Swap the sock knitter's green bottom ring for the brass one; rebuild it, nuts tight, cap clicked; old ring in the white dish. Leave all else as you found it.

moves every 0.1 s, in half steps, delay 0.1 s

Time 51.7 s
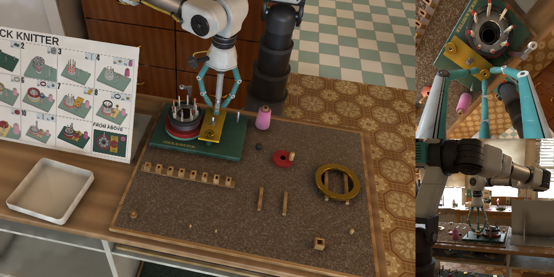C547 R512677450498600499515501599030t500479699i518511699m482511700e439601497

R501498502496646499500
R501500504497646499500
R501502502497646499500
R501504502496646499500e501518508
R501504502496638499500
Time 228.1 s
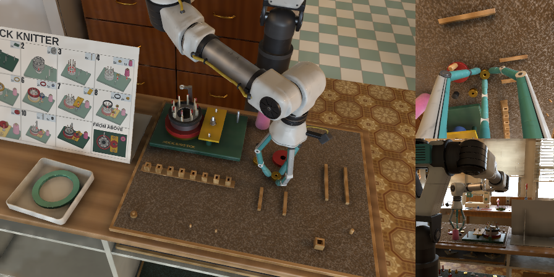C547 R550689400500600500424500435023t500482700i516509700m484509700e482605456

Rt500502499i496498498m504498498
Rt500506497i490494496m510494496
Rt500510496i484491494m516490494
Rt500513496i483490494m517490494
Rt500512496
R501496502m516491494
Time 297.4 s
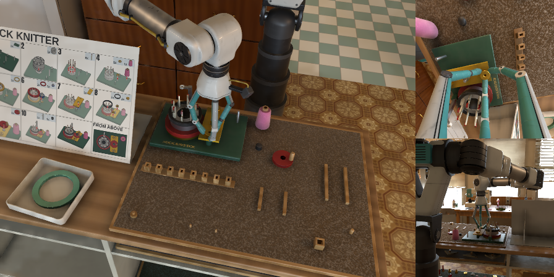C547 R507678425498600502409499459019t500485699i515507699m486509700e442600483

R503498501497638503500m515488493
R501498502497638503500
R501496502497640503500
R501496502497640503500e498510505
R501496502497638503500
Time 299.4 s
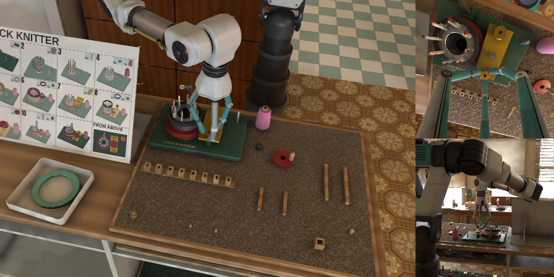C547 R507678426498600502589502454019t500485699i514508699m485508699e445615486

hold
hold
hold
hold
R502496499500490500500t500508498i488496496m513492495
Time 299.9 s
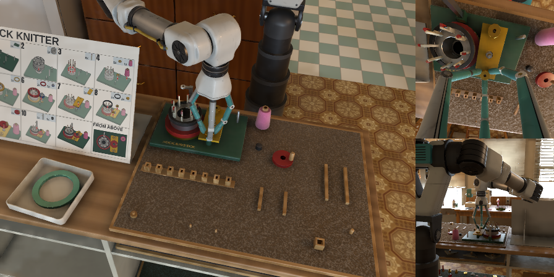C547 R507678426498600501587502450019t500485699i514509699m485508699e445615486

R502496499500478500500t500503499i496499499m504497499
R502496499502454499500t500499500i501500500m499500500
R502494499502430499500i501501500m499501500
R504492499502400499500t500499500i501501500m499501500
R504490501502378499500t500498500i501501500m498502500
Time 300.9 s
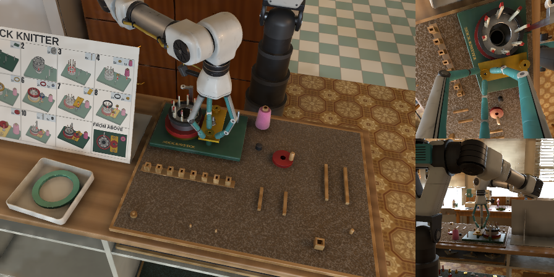C547 R507677425498600502574500567029t500480700i518511700m481511700e444609484

R503498501503356497500
R503498501504354499500
R503498501502354499500
R503496501501354497500
R503496503503354497500
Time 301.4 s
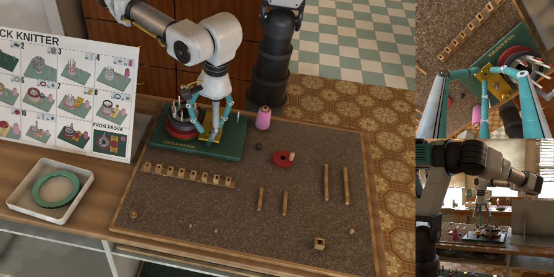C547 R507677425498600502463497593030t500479700i519510700m481511700e443605483

R503498503503354497500
R503498503503356497500
R503498501503356497500e494480500
R501498504504354499500
R501496502504354499500
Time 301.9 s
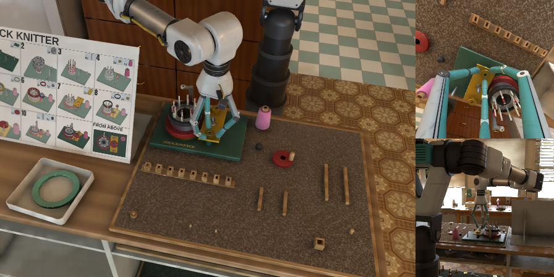C547 R508677425498600502402498520030t500479700i519510700m481511700e443602483

R503498503503354497500
R503498501503354497500
R501498502503354497500
R501500502503356497500
R501502502503356497500
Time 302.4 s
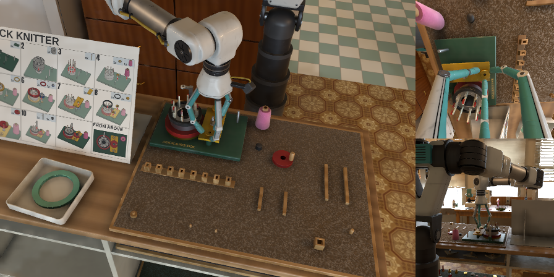C547 R507677425498600502439500421030t500479700i519510700m481511700e442598482

R501502502503354497500
R501504502502362499500
R501502502502404499500
R503500501500450500500
R503498501
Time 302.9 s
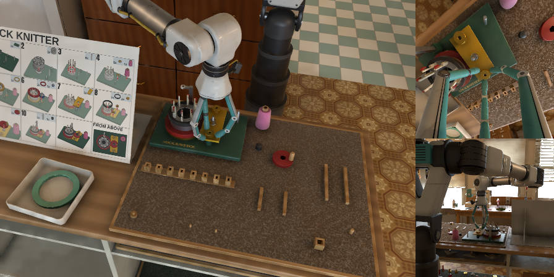C547 R507678425498600502538502408030t500479700i519510700m481511700e442597482

hold
hold
R503498501500506500500t500503500i497499500m503499500
R503498501500514500500t500505500i495498500m505498500
R503498501500526500500t500505500i495498500m505497500
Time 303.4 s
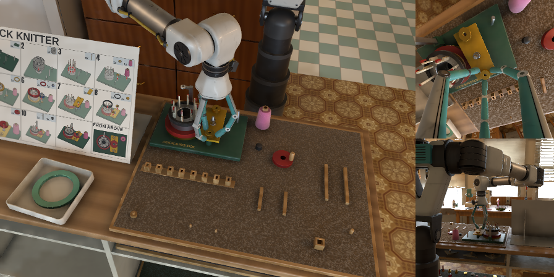C547 R507678425498600501540502408026t500481700i517510700m483510700e442597482

R503498503500542500500t500505500i499500500m505497500
R503498501499576503500t500503499i496498499m504498499e500498500
R503498501499612503500t500509496i487493495m511493495
R504498501497636503500t500512495i482491493m515489493
R504498501497644503500t500511496i483493494m514489494
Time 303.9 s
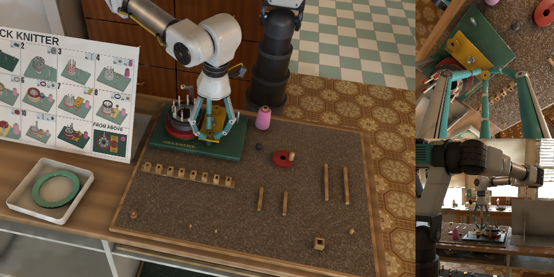C547 R507678425498600502488502401020t500484699i516507699m487509699e442597482

R503496501497646503500t500512496i481493493m516488493
R503496501497648503500t500514495i479492492m518487492
R503496501497648503500t500515495i477491491m520486491
R503496501495648504500
R503496501495648504500m520485491
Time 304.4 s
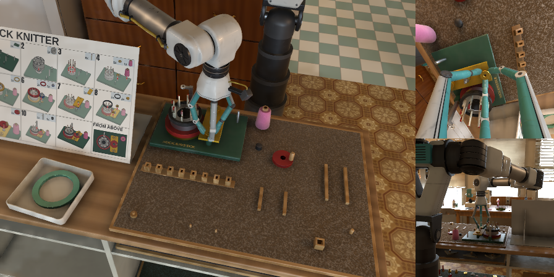C547 R507678425498600502406499467019t500485699i515507699m487509699e443601483

R503496501497648503500i477492492
R501496502497648503500
R501496502497646503500
R501496502497646503500
R501498502497644503500
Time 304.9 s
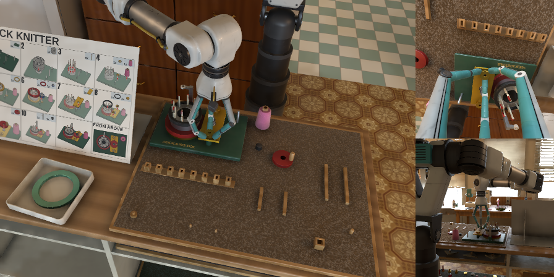C547 R507678425498600502422497562019t500485699i514507699m486509699e443604483

R503498501497628503500
R503496503497608503500
R503496501497592503500t500512497i480494493m517488493e499504503
R503496501499586503500t500510497i483496494m514489494
R503496501498584501500
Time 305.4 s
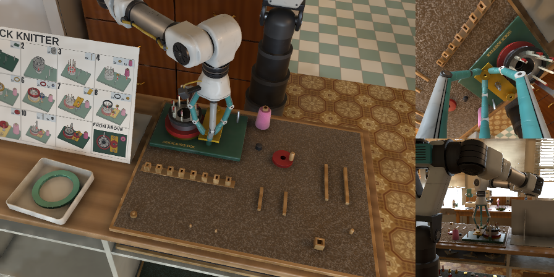C547 R507678425498600502509499600019t500485699i514508699m486509699e443607484

R503498501498584501500m515489494
R503496503498586501500
R503496501499586503500t500512496i481494493m517488492
R503496501499586503500t500510497i483495494m515489494
R503496501499584503500
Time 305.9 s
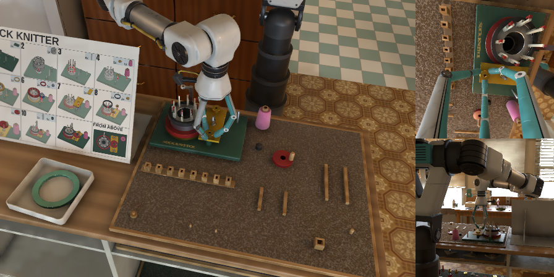C547 R507678425498600502567500574019t500485699i514508699m486509699e444610485

R503496501499584503500i483496494
R503496501499584503500t500511497i482496494m516488493
R503496501499586503500t500512496i479495492m517486492
R503496503499582503500t500513495i476495491m518484491
R503496503498566501500t500514495i474496490m519482490
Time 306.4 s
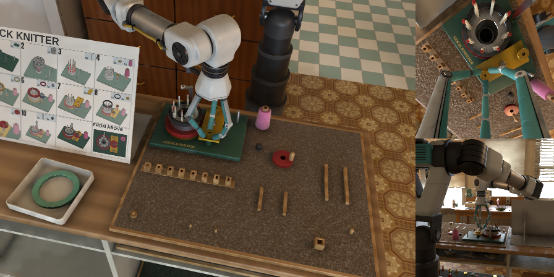C547 R507678425498600502598502519019t500485699i515506699m487511699e445612485

R503496503498548501500i473497491m518481491
R503496503498536501500i473499491m516480492
R503498501500494500500
Ri472500491m515478491
hold
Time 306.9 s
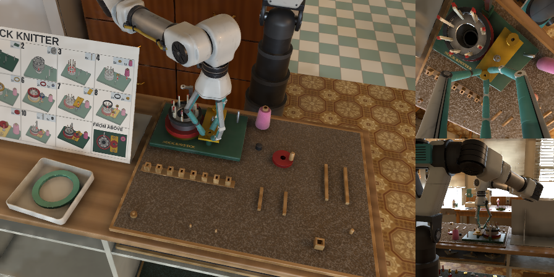C547 R507678425498600502600502492019t500485699i515506699m488512699e445614486

hold
Ri481489492m516479491
hold
Re491478499
Ri481488492m516479491e487456494
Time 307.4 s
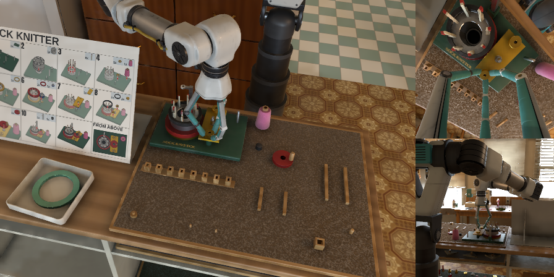C547 R507678425498600502600502500019t500484699i510512699m487510699e445613485

Re484440491
Ri482488492e486438490
Re486438492
Ri482487492m515479491
Re495474498
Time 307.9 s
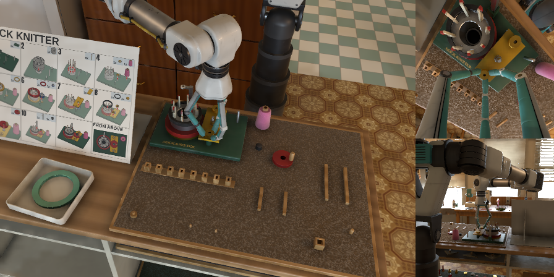C547 R507678425498600502600502500018t500484699i511511699m488509699e443602483

Ri483487492
hold
Ri484486492
hold
Ri485487493m516483492
R499496503500492500500t500507498i493494497m507491497
R499496503500482500500t500499500i500501500m499500500
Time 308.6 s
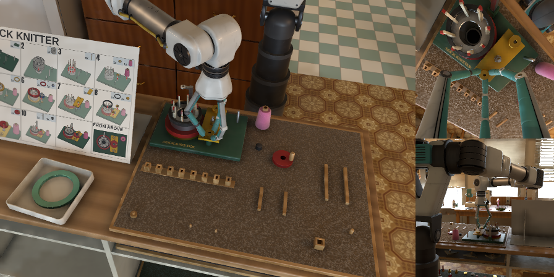C547 R507678425498600502600502499018t500484699i511510699m488509699e442599482

R499494503500480500500i501500500m499500500
Rt500498500i501500500m499500500
R501486502t500498500i502500500m499500500
R503474503501498502500t500496500i503500500m498500500
R516462509500498500500t500491500i510503499m491503499
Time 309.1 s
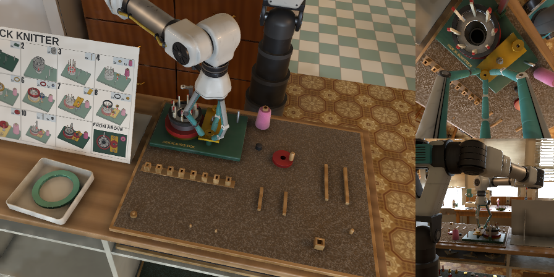C547 R507677425498600502600501509025t500481699i514513699m485511700e442598483

R537458520t500486500i514505500m485506499
R562462535500496500500t500486500i515506500m485507500
R584472548500496500500m492505501
R597478556500496500500
R603480560499496498500
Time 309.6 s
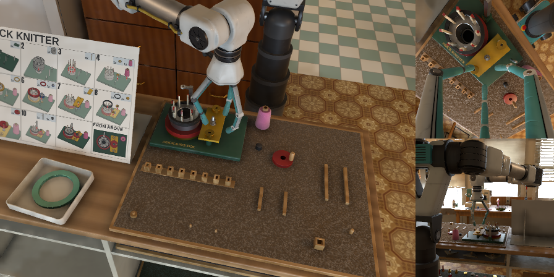C547 R518670431498600501599501511061t500463699i531519699m468519700e446596478

R605480562497494499500
R605482562
R598486558499496498500e551502458
R584494550499496498500m500499500
R562506537
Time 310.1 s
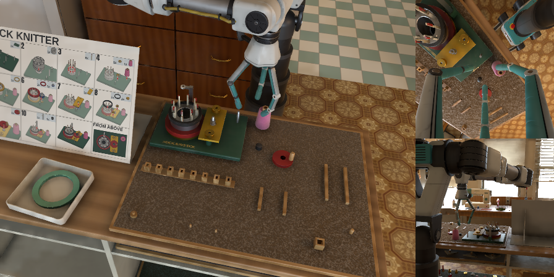C547 R538667443499600500599501515062t500463699i532519699m468519700e455597470

R538518522
R517520511
hold
hold
hold
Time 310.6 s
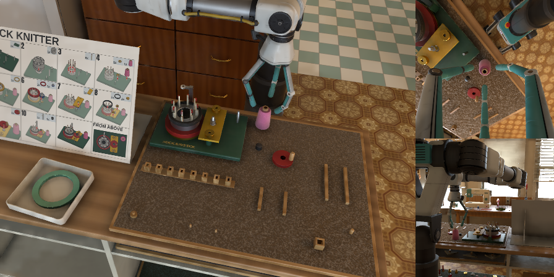C547 R546670448500600500599500516061t500463699i532519699m468518700e460599466

hold
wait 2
R503508501t500502501i498498501m503498500
R501518502t500504501i496497501m505497500
R501530502t500505500i496497500
R500534500t500506500i495497500m505497500
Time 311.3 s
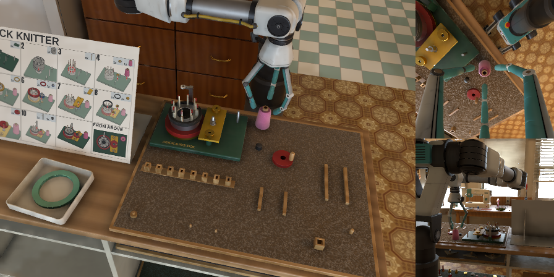C547 R546672448500600500599500516054t500466700i529517700m471516700e460600466

R501532502t500505500i495497500m505497500
R501526502t500505500i495497500m505497500
Rt500505500i495497500m505497500
Rt500505500i495497500m505497500
Rt500505500i495497500m501500500
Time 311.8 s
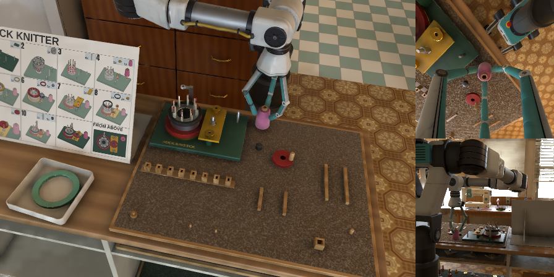C547 R546678448500600500599500516038t500474700i522513700m478512700e460603468

R503500501t500503499i495497498m505497498
Rt500507497i490494496m511493496
Rt500511496i485491494m516490494
Ri486492495m515492495
hold
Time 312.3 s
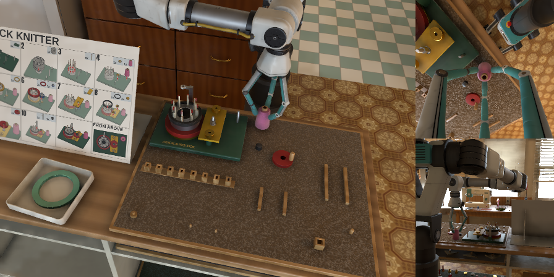C547 R546678448500600500599500516035t500476699i520512699m480512699e460604468

Ri487491496
R503496501m514491496
R503484501
R500470500
R490448502
R475432501
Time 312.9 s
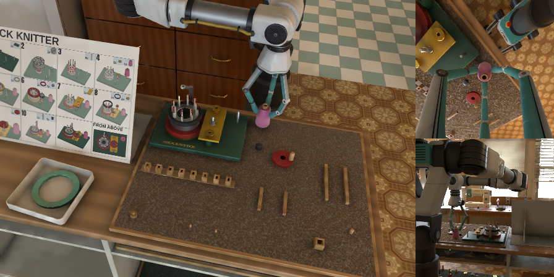C547 R545674448500600500599500516035t500476699i520512699m480512699e459601467

R451426501
R432430499
R423448498
R429468498
R451494499
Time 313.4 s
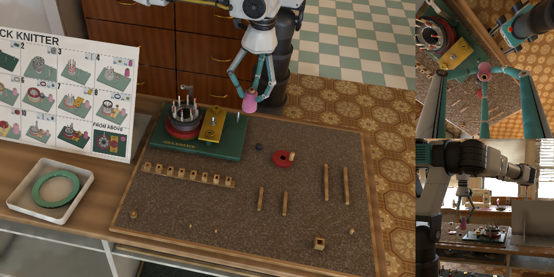C547 R531661447500600499599500516035t500476699i520512699m480512699e447594476

R475510501
R494512502
R501508502501500502500
hold
hold
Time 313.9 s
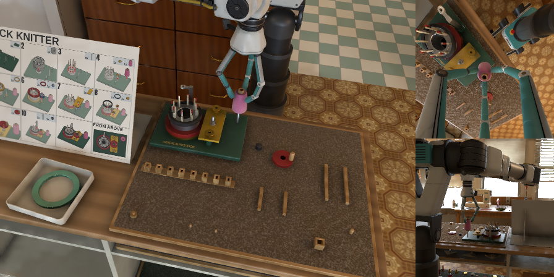C547 R528663447500600500599500516035t500476699i520512699m480512699e445595478

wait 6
R504498501499500503500
hold
R505500502
R505504502501500502500
R503508503e500496500
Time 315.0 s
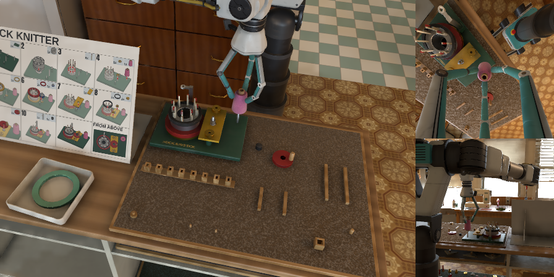C547 R528663447498600500599502516035t500476699i520512699m480512699e446595477

R503510501e497500503
R502510499e494502506
R503512501
R503512501i487490496m514490495
R503512503
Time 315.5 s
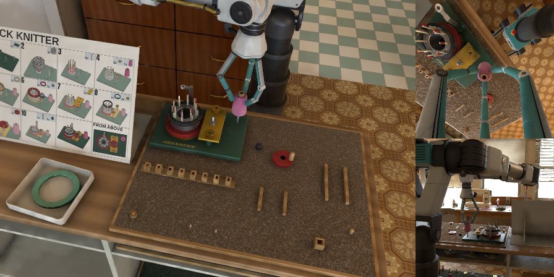C547 R528665447498600500599502516035t500476699i520512699m480512699e446595477

R503512501
R501512502
R501512502
R503512501
R503512501
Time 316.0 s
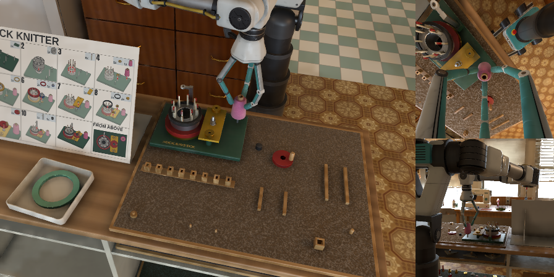C547 R528669447498600500599502516035t500476699i521512699m480511699e446597477

R503512501
R503512503
R503510503
R503510501
R503510501
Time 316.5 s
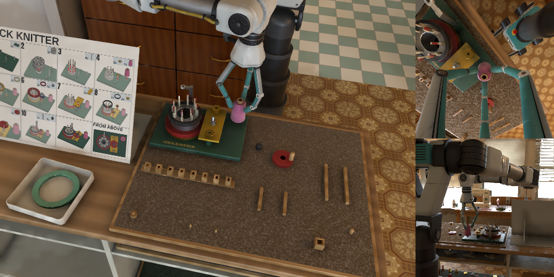C547 R528672447498600500599502516035t500476699i521512699m480511699e446598478

R503512501
R503510501
hold
hold
Rt500508499i490493497m510493497
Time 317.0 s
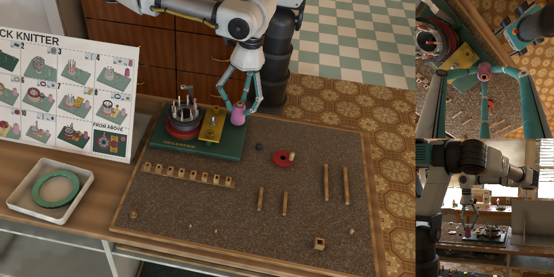C547 R528674447498600500599502516035t500475699i521511699m480511699e447599478

R503498501t500503499i497498499m503498499
Rt500499500i501500500m499500500
Ri501501500m499501500
R503504501t500499500i501501500m499501500
R501512504t500498500i502501500m498501500
R501518504t500494500i505503500m495503500
R503518501m495503500
Rt500498500
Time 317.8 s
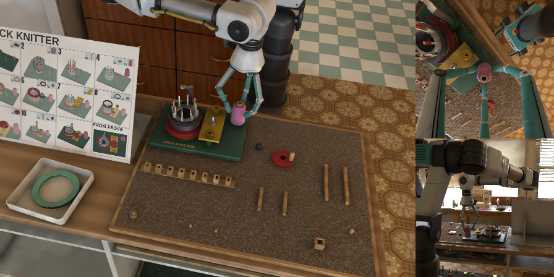C547 R528676447498600500599502516044t500471699i525514699m476514699e447600478

R503504501
R503500501
hold
hold
R508484497500498500500t500494500i505503500m495503500
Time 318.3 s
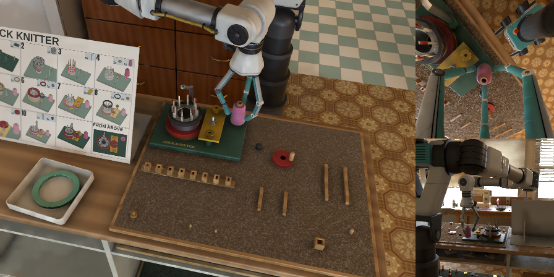C547 R528678447498600500599502516050t500469699i527515699m473516699e447601478

R513470489500494500500t500491500i508505500m492505500
R533470469500482500500
R553482447500470500500i503502500m497502500
R573494426502460499500
R586500414501452497500
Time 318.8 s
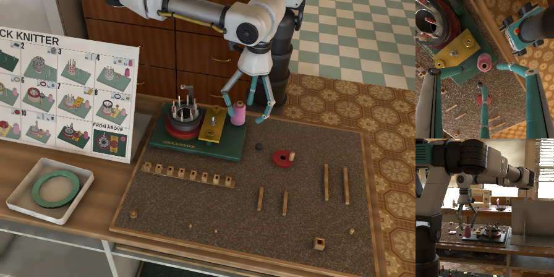C547 R536674439498600500595501531068t500460699i535520699m465520699e455600470

R592502407499450498500
R592504407497448499500
R582506415497454499500
R569512428497460499500
R547520453497474499500
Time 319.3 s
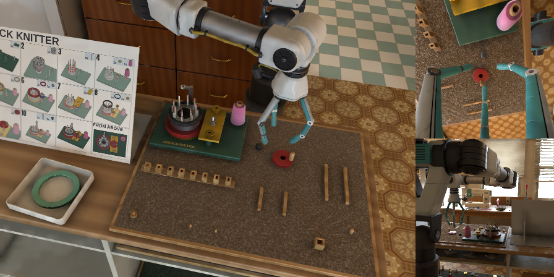C547 R554675419499600501578500563068t500460699i535520699m465520699e475600458

R527528475497484499500
R512522491
hold
hold
hold
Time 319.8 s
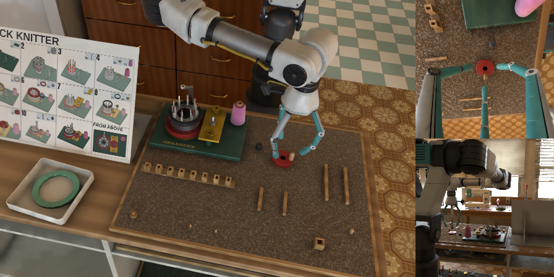C547 R557679416500600500573500568068t500460699i535520699m465520699e479601456

hold
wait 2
R501510502500498500500
R499524503
R499540503500496500500e499514503
R501546502
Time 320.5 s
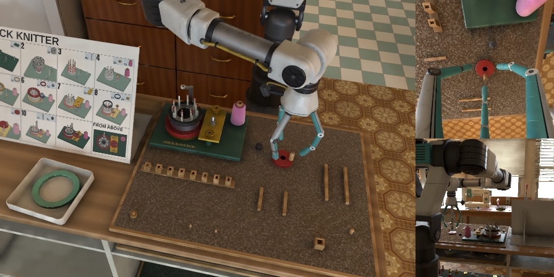C547 R557681416500600500573500569068t500460699i535520699m465520699e478602457

R501542502
R503532501
R503520501
hold
hold
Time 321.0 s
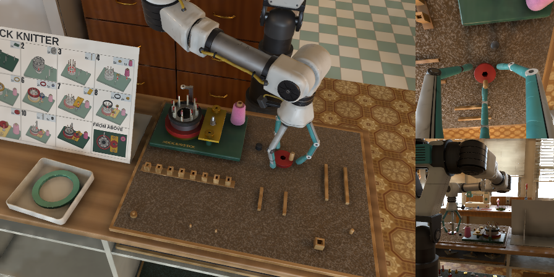C547 R557689416500600500572500570068t500460699i535520699m465520699e479605457

hold
Rt500502500i498499500m502499500
Rt500504500i496498500m504498500
Rt500504500i496498500m504498500
Rt500504500i496498500m504497500
Rt500504500i496497500m504497500
Rt500504500i496497500m504497500
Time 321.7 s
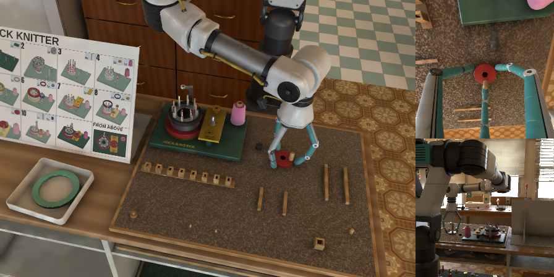C547 R557690416500600500572500570058t500464699i531518700m469518699e479606457

Rt500504500i496497500m504498500
R501498502t500500501i498499500m501500500
Rt500505499i492496498m508496498
Rt500511497i485492496m515492496
Rt500514496i482490494m519489494
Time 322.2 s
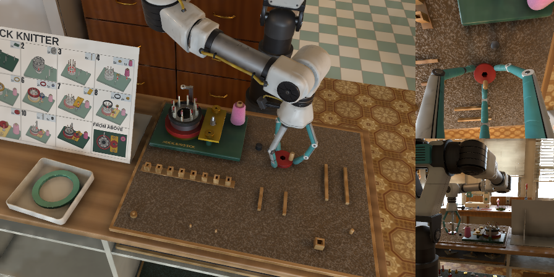C547 R557690416500600500572500570051t500469699i528516699m472516699e479606457

Ri482490495m518489495
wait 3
R501482502
R497464503
R479442512
R457432522
